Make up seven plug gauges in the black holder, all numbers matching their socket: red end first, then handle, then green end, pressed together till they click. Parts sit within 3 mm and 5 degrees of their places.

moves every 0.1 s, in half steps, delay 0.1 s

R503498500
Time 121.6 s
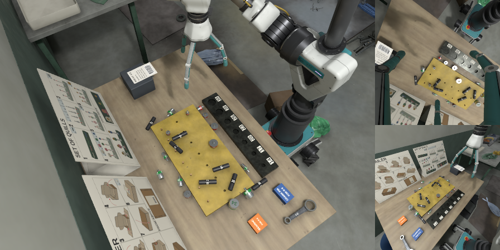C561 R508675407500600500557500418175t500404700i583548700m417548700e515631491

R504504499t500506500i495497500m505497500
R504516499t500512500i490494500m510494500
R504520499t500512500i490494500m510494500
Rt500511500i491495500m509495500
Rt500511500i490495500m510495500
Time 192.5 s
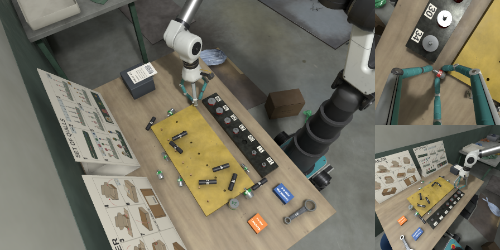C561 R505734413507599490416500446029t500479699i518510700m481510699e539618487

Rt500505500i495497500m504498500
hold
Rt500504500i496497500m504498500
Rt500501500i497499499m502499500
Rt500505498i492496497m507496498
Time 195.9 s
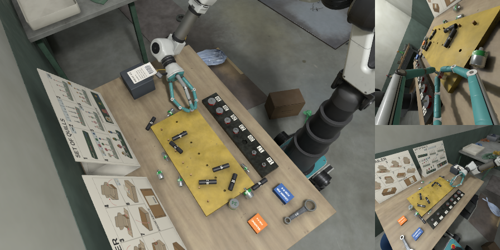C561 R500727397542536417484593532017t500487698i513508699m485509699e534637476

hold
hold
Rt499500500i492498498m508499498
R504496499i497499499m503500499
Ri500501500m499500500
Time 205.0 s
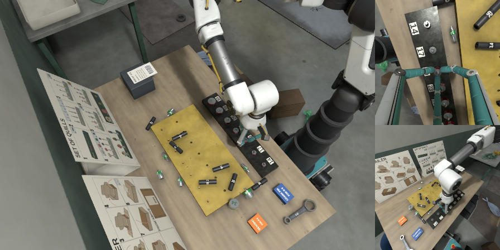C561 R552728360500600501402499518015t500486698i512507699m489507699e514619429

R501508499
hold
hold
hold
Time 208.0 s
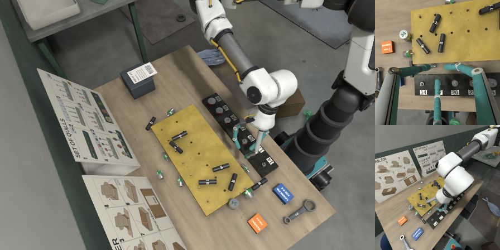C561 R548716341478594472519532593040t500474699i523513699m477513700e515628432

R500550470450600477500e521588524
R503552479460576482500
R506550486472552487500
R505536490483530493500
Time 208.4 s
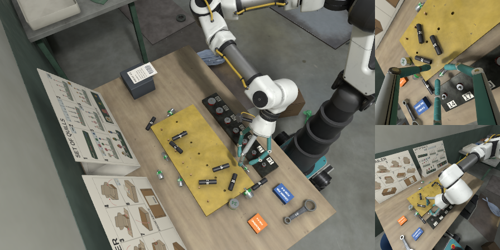C561 R548724335472588462565547560040t500474699i523513699m477513700e519641434

R504520496
hold
hold
hold
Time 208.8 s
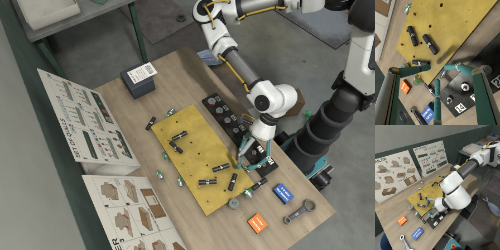C561 R548727335470587460571548551040t500474699i523513699m477513700e520644434

hold
hold
hold
R503500500
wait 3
R503514497
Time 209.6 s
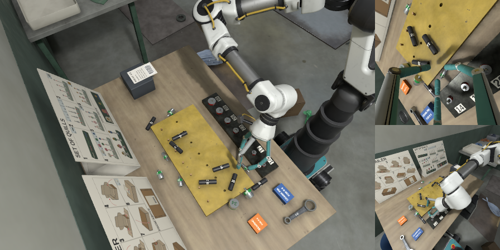C561 R548728335470587460571548551040t500474699i523513699m477513700e520644434

R506526495
R506530495
R506522497
R503512497500500500500
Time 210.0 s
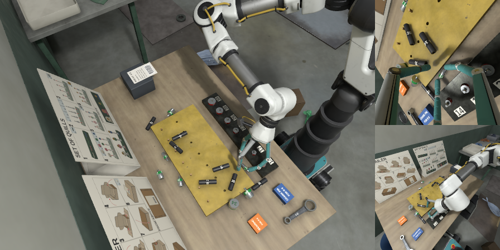C561 R548732334470587460571548551040t500474699i523513699m477513700e520646433

hold
Rm501501499
Rt500502500i498499500m504499500
Rt500505500i496498500m505498500
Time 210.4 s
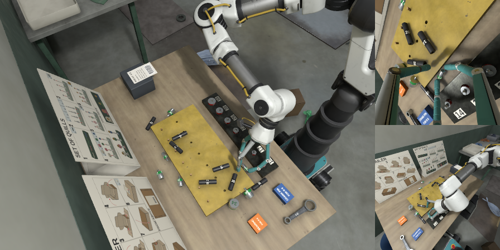C561 R548732334470587460572548551039t500474699i523513699m477512699e520647433

Ri496498500
Rt500505500i499500500m505498500
Rt500504500i500501500m506499500
Rm506499500
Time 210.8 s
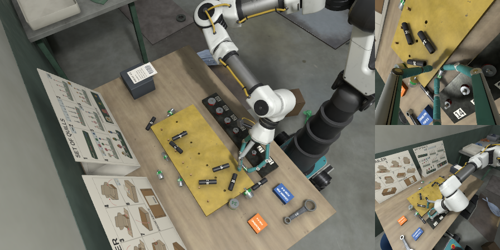C561 R548732334470587460572548551032t500481699i522512700m480509700e521647433

Rt500502499i493497498m506499498
Rt500505498i487493496m510496496
Rt500505498m510496496
R503498500t500505499i488494497m510497497
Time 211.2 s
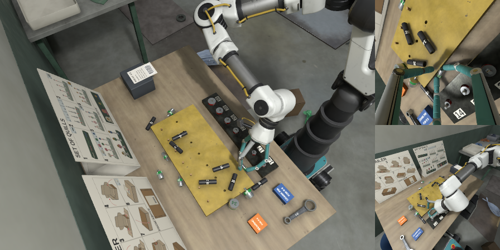C561 R548733334470587460572548551023t500486697i520510699m484506698e521647433

hold
hold
hold
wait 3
R501480499
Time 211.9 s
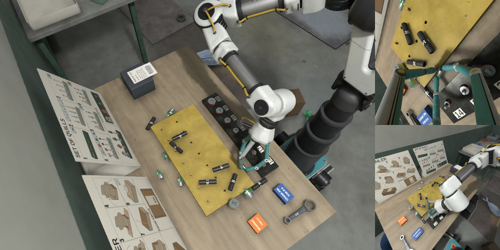C561 R548733334470587460572548551021t500489697i519509699m483505698e521647433

R500460500500498500500
R491440505500492500500e489452526
R475432514501480499500
R443446535504460499500
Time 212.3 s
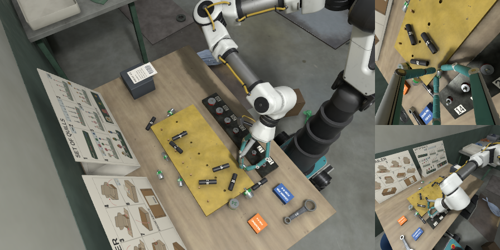C561 R547727334471587460570548553019t500489697i518506698m483506699e519641436

R413466556503440497500
R396482566501432499500
R394488565497432497500
R406492554494442500500
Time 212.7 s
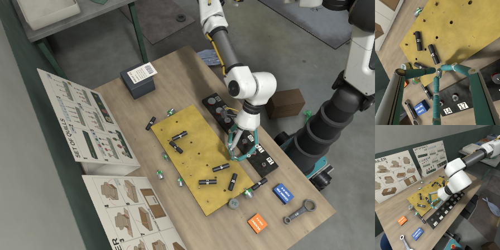C561 R536722343485588456552545573019t500489697i517506698m483506699e522628458

R421500541494454500500
R445516528494468503500e519488542
R467530517496480501500
R485534508
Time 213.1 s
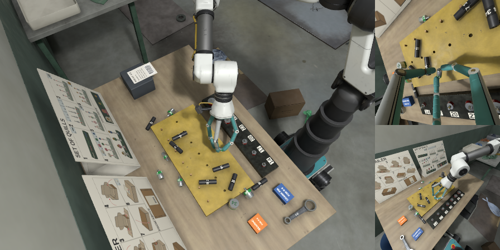C561 R524723349497587451532547582019t500489697i518506698m483506699e526625466

R496530504499494501500
R501522501
R504516502
hold
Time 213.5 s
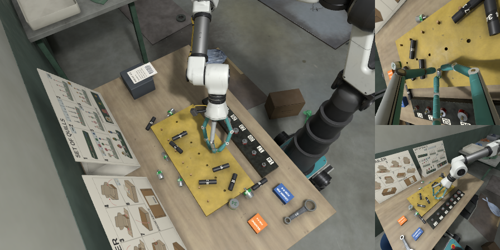C561 R522728350499587450529548583019t500489697i518506698m483506699e526627466

hold
hold
hold
hold
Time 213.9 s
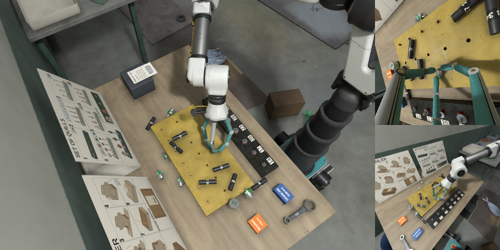C561 R523728350499587450529548583019t500489697i518505698m483506698e526627466

hold
hold
hold
hold
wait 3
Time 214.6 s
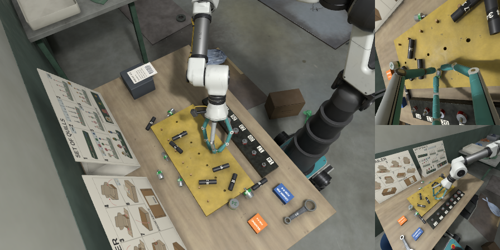C561 R523728350499587450529548583019t500489697i518505698m483505698e526627466

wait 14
Rt500499500i491500498m509500498
Rt500494501i496503500m504503500
Rt500488502i502506501m497506501
Rt500488502i504507501m495508501
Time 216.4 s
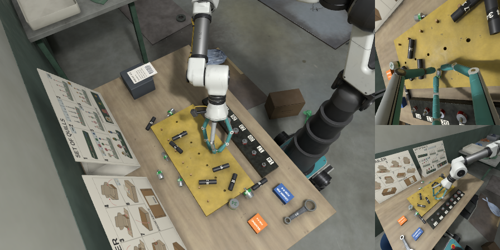C561 R523728350499587450529548583022t500485698i519507699m483506698e526627466

Rt500492501i504505500m494508501
Ri503503500m494507501
Ri501501500
R503498497m499500500
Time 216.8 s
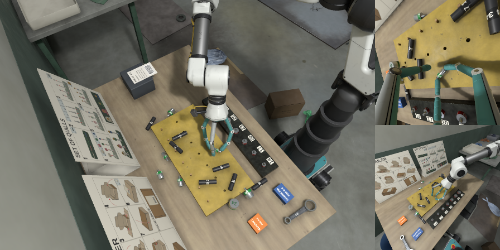C561 R523729350499587450529548583040t500474699i523514699m477514699e526627466

Rm501499500
Rm502498500
hold
hold
hold
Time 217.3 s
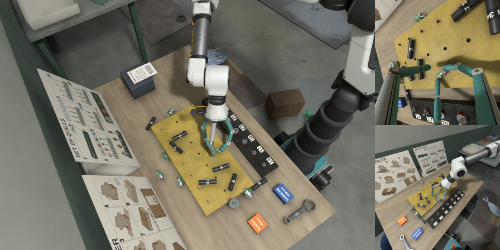C561 R523729350499587450529548583039t500474699i523513699m478513699e525627466

hold
R503490500
R503480500
R503468500
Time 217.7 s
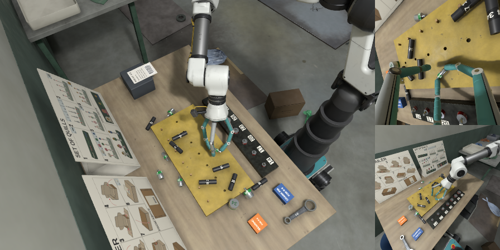C561 R522728350499587450529548583039t500474699i523513699m478513699e526627466

R504462499501498501500
R506456495505484509500
R508454491510464518500t500502500i498498500m502499500
R511462479518436532500t500505500i496497500m504498500
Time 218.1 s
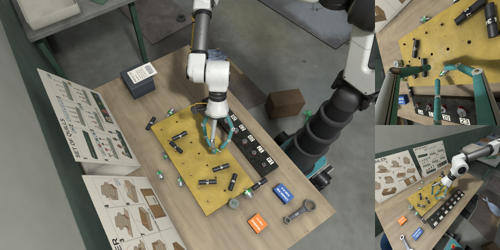C561 R523722350499588452521547585038t500475699i522513699m478513699e525624467

R517474471523414541500m504498500e469478439
R522486464527398545500t500502499i497498499m503498499e462476416
R523494463529390544500t500506499i491495498m508495498
R523498463530386540500t500501500i498499500m501499500
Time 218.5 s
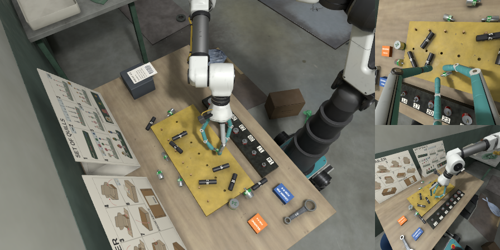C561 R525719346499593464466534588026t500480699i517509698m484509698e520621455

R523500463531382537500t500504499i495497499m505497499
R523500463529380533500t500497501i504502501m496502501
R522502462530380527500i503502501m497502501e479480393
R522502462528380523500
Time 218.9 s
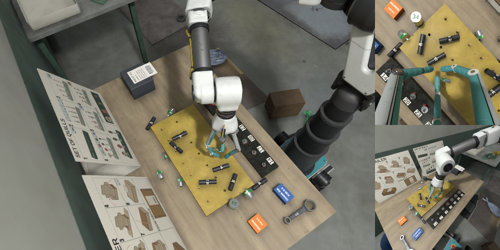C561 R529720341500598479415511551025t500480699i516509699m484509699e515618438

R523502463529382517500
R520504466526390511500
R520508471522402507500
R515516478517426504500
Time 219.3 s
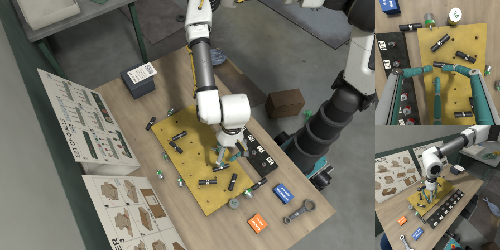C561 R531721336500600494400500493028t500479699i517510699m483510699e514616421

R511522485513446502500
R507518493
hold
R503502500
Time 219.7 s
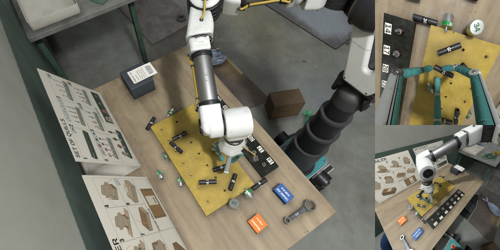C561 R533724335500600500405500470028t500479699i517510699m483510699e514618415

R503500500500498500500
hold
hold
hold
R501508499
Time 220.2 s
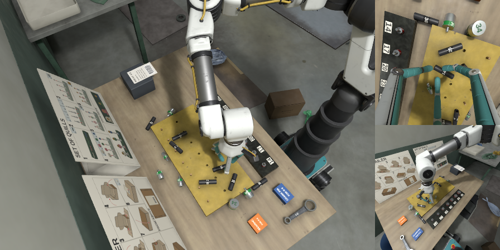C561 R533725335500600500405500469028t500479699i517510699m483510699e514618415

R501518499
R501528499
R501532499
R504528499e502510490
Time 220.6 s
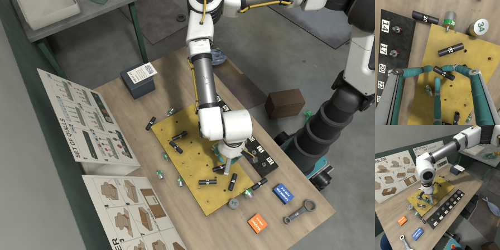C561 R532728335500600500405500469028t500479699i517510699m483510699e514620414

R504520499e502508493
hold
hold
hold
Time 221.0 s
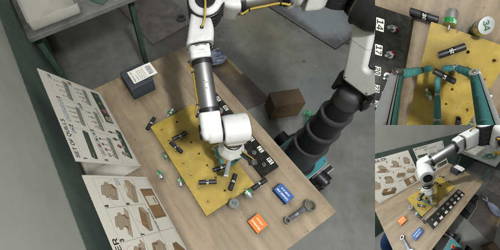C561 R533731335500600500405500469028t500479699i517510699m483510699e515621413

Rt500503500i498499500m502499500
Rt500505500i496498500m504498500
Rt500505500
Rt500505500i496498500m504498500
Rt500505500i496498500m504498500
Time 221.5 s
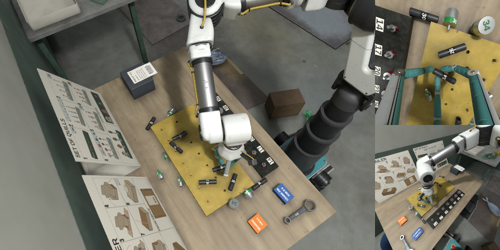C561 R533731335500600500405500469019t500485700i514508699m486508699e515621413

Rt500501500i496498500m504497500
Rt500502499i497498499m503498499
Rt500506497i491495496m508495496
Rt500511496i487493494m513493494
Ri487493495
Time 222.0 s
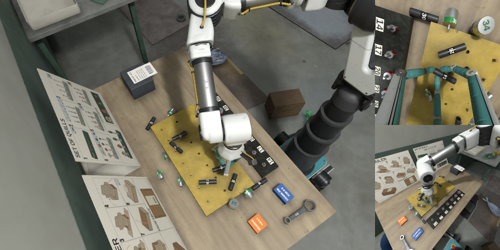C561 R533731335500600500405500469014t500487699i512507699m488507699e515621413

hold
hold
R503488500t500509497i486492494m515493494
R503476500499502499500t500510497i485492494
R504456502491508492500
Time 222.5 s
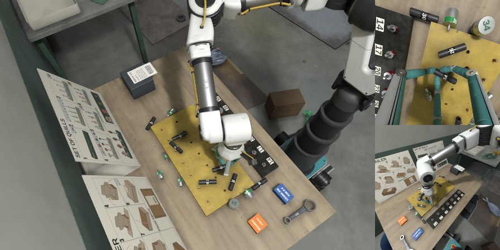C561 R533730335500600500405500469013t500489698i512506699m488507699e515620414

R507440505481516482500
R511432509467532463500
R515432514456548445500
R522438515450558432500
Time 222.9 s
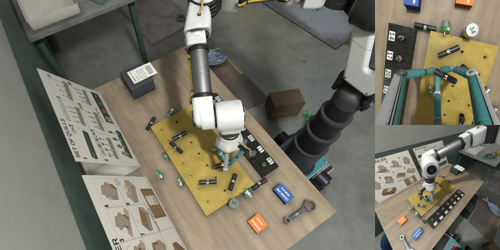C561 R535721335515598484402512482012t500489698i512506699m488507699e515621430

R530444516448562423500t500509497i484493494m515493494
R544454517449560419500
R554464516451560415500
R566476514455558414500
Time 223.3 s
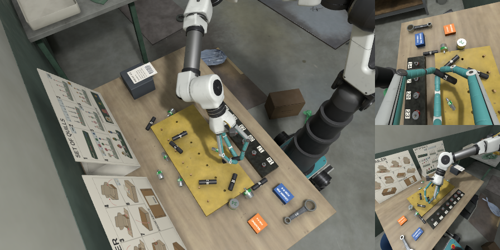C561 R543711335543576450414551504012t500489698i512507699m488507699e522632456

R573486513458558411500e577582613
R579496513463554407500
R581506513467550403500
R580514512470544406500
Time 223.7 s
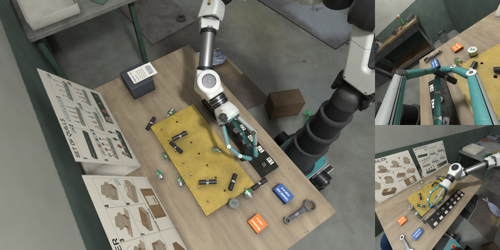C561 R556707335553538424452587510012t500489698i512507699m488507699e534645471

R579518510474540414500
R563526508481532434500t500508497i483493493m516493494
R547532504490522453500
R525530501494514473500
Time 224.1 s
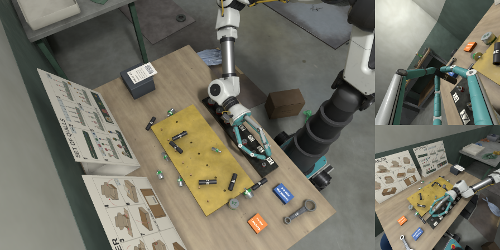C561 R566709336547507412492600504012t500490698i512507699m488507699e545659477

hold
hold
Rt500508498i483493494m517494494
hold
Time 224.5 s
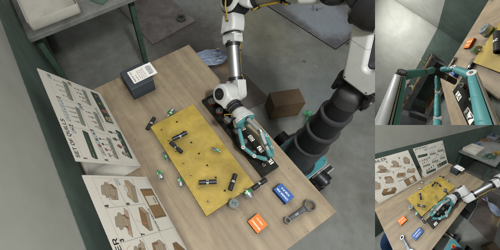C561 R567711336544504411498600503012t500490698i512507699m488507699e548662477

hold
R504500499
R504504499501500501500
R503508500500500503500
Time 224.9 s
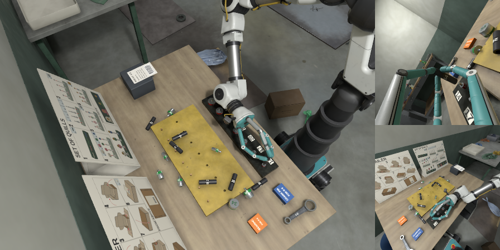C561 R567711336544504411498600503012t500490698i512507699m489508699e548662477

R503512500
R503512500
R503514500
R501514499t500507498i482494493
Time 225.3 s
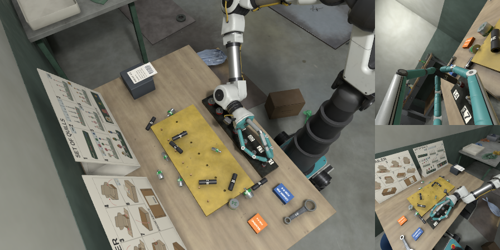C561 R567714336544504411497600503012t500490698i512507699m489508699e548663477

R501514499
R503514497
R503514500
R503514500499500499500
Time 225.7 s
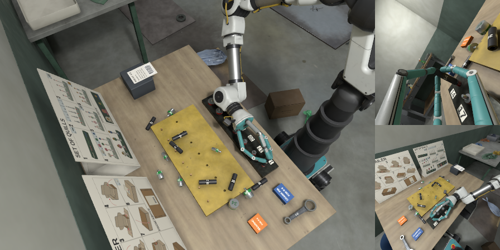C561 R567716336545504411497600503012t500490699i512508699m488508699e548664476

R503514500
R503516500499500499500
R503520500
R501522501e499504493
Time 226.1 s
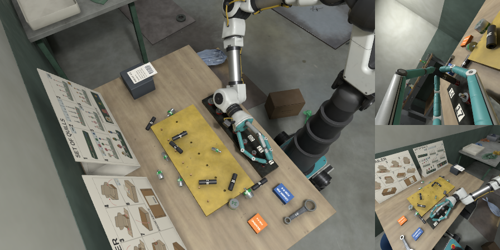C561 R567717336545502411498600501013t500486700i512505699m488505699e549666475

R501524501
R501524501
R500526503
R500530503i483499494m517500494
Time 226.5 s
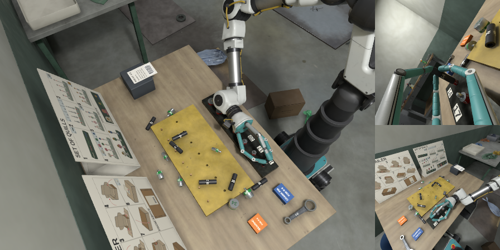C561 R567719336545501411498600500015t500482701i512501698m488501698e549667473

R501496501503500500500t500517494i486497495m514497495
hold
hold
Rt500515495i485496494m515496494
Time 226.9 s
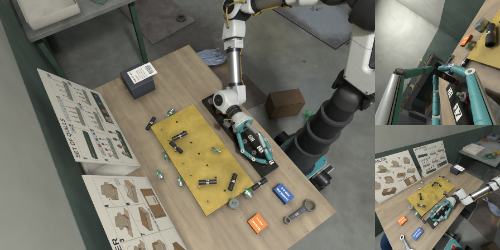C561 R567718336545501411499600500014t500484699i512502698m488502698e549666474

Rt500513496i484494494m516494494
hold
R501500501t500506498i492497497m508497497
R501498501t500501500i500501500m500501500
R501498501501500501500t500499500i501501500m499501500
Rt500499500i501501500m499501500
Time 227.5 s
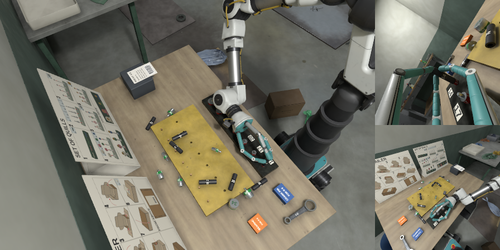C561 R567718336545501411499600501016t500483699i513503698m487503699e549666474

Rt500498500i501501500m499501500
Rt500498500i502501500m498501500
Rt500496500i503502500m497502500
Ri503502500m497502500
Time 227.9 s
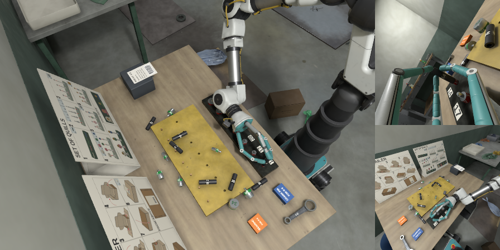C561 R567718336545502411498600501022t500480699i515505699m485505699e549666474

Rt500499500i503504500m497504500
Ri502504501m498504501
R503496500
R503486500i501502501m500502501
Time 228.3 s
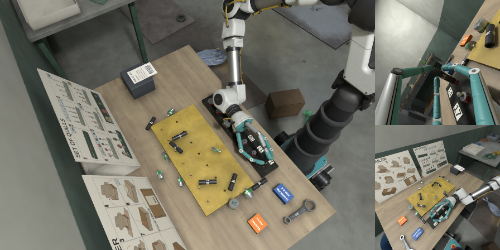C561 R567718336545502411498600501029t500479699i518509699m482509700e549666474

R500472503m500501500
R500458506i500501500
R497446508
R495430510504500502500
